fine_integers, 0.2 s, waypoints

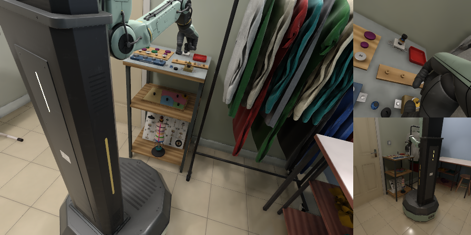R 496 9 900, -2 0 -100, 100 -2 -2, 17, tips 22 31 129, 23 81 131, 8 52 89, -13 48 80. Base. Camera -347 -454 1209, 71 37 -60, 54 -83 13
49576,937,90004,-22302,-21908,176,1691,2227,3086,12874,2307,8144,13088,834,5228,8898,-1337,4844,7966,0,0,0

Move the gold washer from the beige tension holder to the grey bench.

50429,-795,89952,-23908,-20124,145,1694,2288,3129,12877,2309,8150,13084,835,5257,8865,-1336,4843,7976,0,0,0
